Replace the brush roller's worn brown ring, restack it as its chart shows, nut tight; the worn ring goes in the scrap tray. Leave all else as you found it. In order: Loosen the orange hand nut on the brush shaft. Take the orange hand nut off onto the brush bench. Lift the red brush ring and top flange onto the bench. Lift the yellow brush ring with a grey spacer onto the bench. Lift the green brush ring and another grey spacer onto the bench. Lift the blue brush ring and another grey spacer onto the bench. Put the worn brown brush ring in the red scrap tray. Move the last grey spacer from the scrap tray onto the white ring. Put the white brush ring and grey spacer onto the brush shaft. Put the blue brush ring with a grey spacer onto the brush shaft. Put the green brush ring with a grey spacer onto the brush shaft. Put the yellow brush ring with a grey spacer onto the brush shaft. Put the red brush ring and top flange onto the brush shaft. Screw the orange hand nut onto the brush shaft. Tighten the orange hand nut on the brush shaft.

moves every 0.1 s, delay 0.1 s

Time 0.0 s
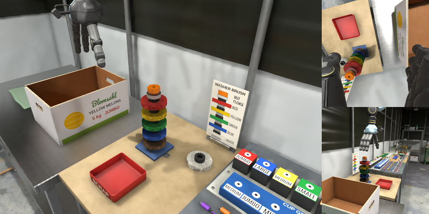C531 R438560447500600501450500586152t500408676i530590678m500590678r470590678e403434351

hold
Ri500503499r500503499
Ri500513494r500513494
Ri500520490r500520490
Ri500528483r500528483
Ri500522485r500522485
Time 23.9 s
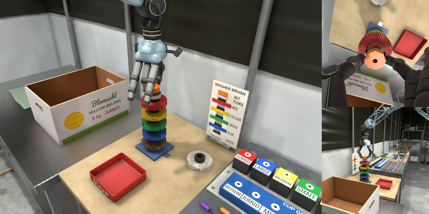C531 R490590443500600500477500403041t500466676i530608670m500530677r470608670e403467387

R501500499500455501500i500493504r500492504
R501500500500454500500
R501500500500454500500i500495503r500496502e511495490
R501500500500454500500i500496502r500495502
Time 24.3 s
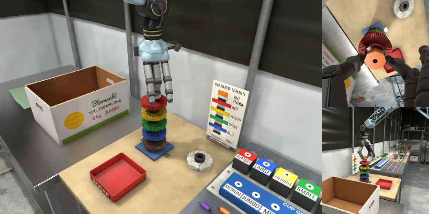C531 R490590443500600500536500407041t500466675i530601674m500530677r470600674e408464383

R501500501500454501500
R501500501500453501500
R501500502500453500500
R500500502501453500500
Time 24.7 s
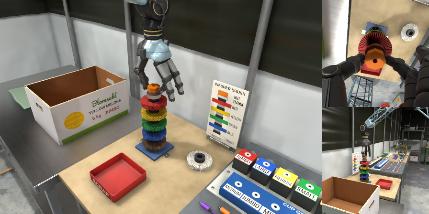C531 R490590442500600499588500453041t500466675i530597676m500530678r470595676e414462378

R500500502501452501500i500499500m500474491
R500500502500452501500
R499500502500453500500
R499500503500453501500i500498500
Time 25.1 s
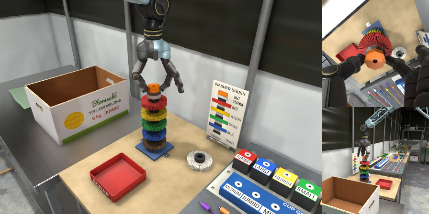C531 R491590442500600500597500523041t500466675i530596676m500530678r470595676e420460373

R498500503500453501500
R498500502500453501500
R497500502500452501500
R497501502500452501500
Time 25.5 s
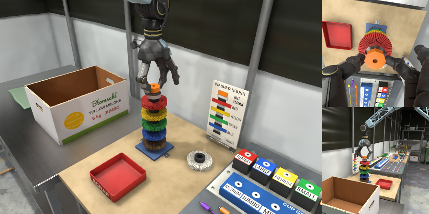C531 R491590443501600500558500582041t500466676i530594676m500530677r470595676e427460367

R497501502500453501500
R496500501500453501500
R496501501500453501500
R496501501500452501500
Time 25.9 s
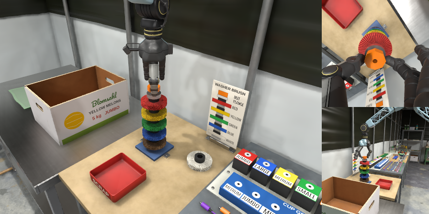C531 R491590443501600500480500598041t500466676i530594676m500530677r470595676e435461360

R496501500499452501500
R496501500499453501500
R496501500500453501500
R496501499500454501500
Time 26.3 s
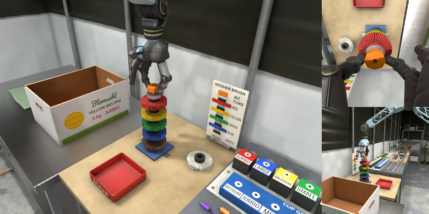C531 R491590443500600500426500567041t500465676i530594676m500530677r470595676e440462356

R496501499500454500500
R497501499499454500500
R497501499499455501500
R498501499500455501500
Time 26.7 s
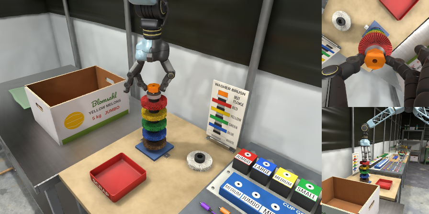C531 R490590443501600500400501495041t500465676i530594676m500530677r470595676e448466350

R498501498500455501500
R498501499500456501500t500512497m500483495
R499501499500460500500t500503499m500496499
R499501499500466500500t500499500m500501500
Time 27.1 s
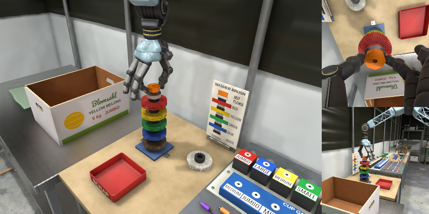C531 R490590443500600500420500440041t500465676i530594676m500530677r470595676e452468346

R499501499499476500500
R499501500500491501500t500499500
R500500500500516500500m500501500
R500500500500537500500t500496500i500504498m500504500r500504498
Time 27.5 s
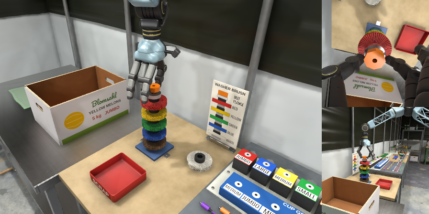C531 R490590443500600500444500417045t500463676i530594676m500532678r470595676e454470345

R499500500500545500500t500493500i500513493m500508500r500514493
R500500500500546500500t500494500i500517491r500520489
R500499500500546499500t500497500i500521488r500519488
R500499500500546499500i500514491r500514489
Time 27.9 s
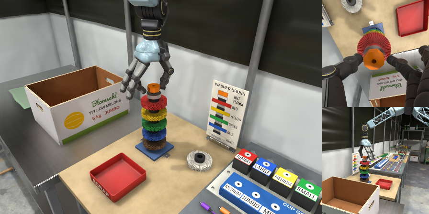C531 R490590443500600500404500471057t500458676i530608669m500539678r470611668e448466349

R499499500500546500500t500501500i500512491r500510492
R501500500500546500500i500507494r500507494
R501500500500546500500i500506495
R499500500500545500500r500502498
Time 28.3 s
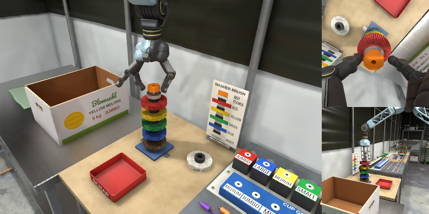C531 R490590443500600500405500532058t500458676i530622659m500540678r470622659e444464353

R500499500500545500500
R501499500500546499500
R501500500500546499500
R500500500500546500500
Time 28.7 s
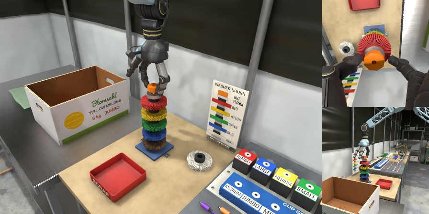C531 R490590443500600500448500585058t500458676i530625657m500540678r470624657e437461358

R500500500500546500500
R501500500500545500500
R500499500500545500500
R500499499500546500500
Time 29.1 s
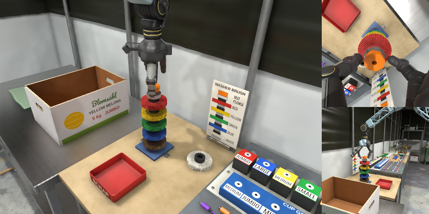C531 R490590443500600500524500597058t500458676i530625657m500540678r470624657e430460365

R500500499500546500500
R500500499500546500500
R501500500499546500500
R501500500499545499500
